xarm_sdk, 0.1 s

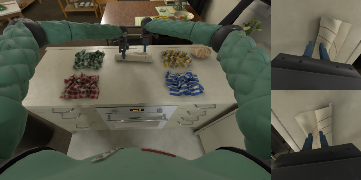R 962 -83 996, 0 0 -100, -100 7 0, 24. L 908 96 969, 0 0 -100, 100 -7 0, 24. Base. Head 0 55. Camera 134 0 1582, 57 0 -82, 0 -100 0
right.set_servo_cartesian([962.2, -82.6, 996.5, -179.9, -0.1, -93.8])
right.set_gripper_position(184)
left.set_servo_cartesian([908.0, 96.1, 969.0, -180.0, -0.2, 86.2])
left.set_gripper_position(187)
base.move(0.0, 0.0, 0.0)
head.move(-0.1, 54.9)

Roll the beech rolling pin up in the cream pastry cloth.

right.set_servo_cartesian([962.2, -82.7, 996.6, -179.9, -0.1, -93.8])
left.set_servo_cartesian([910.1, 96.2, 967.7, -179.8, -0.2, 86.2])
left.set_gripper_position(189)
